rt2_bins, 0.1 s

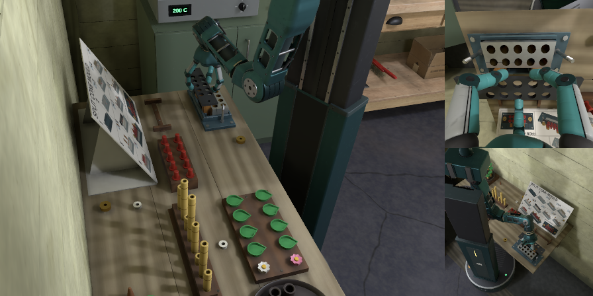R -13 -380 924, 2 -4 -100, 86 52 0, 57, tips 0 -30 150, 26 15 150, -43 25 152. Base. Camera 910 544 1741, -57 -51 -64, -70 71 6

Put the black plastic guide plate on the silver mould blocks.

0 123 130 128 128 128 128 184 128 128 128 129 128 128 128 128 128 128 128 128
